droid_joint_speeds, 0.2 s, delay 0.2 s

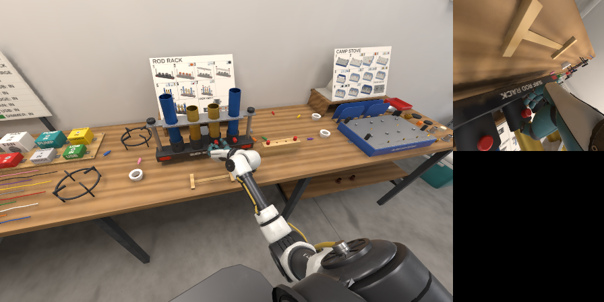R joints 15 15 98 38 -43 -142, 632 -294 113, 97 -23 1, 20 80 -57, 35, tips 15 22 124, 24 71 125, 6 72 125, -10 40 65, -21 39 59. Torso joints 344. Base. Head -28 42. Camera 84 -43 649, 63 -35 -70, -47 -88 2

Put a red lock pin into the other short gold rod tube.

[-0.35, 0.01, 0.45, -0.17, -0.02, 0.25, 0.64, 0.000, 0.000, 0.000, 0.000, 0.000, 0.000, 0.000, 0.000, 0.000, 0.000, 0.000, 0.000, 0.000, 0.000, 0.000, 0.000, 0.000, 0.000, 0.00, 0.00, 0.00]
